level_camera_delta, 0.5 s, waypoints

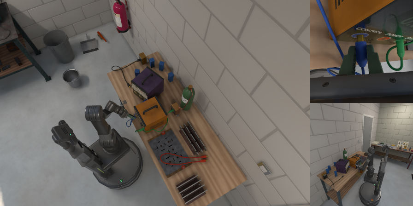R -218 1733 720, 75 63 -20, 36 -65 -67, 18. Base. Camera 1793, -2 90 44, 100 2 0

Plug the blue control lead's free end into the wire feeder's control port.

R517500509501499499482 B500500500
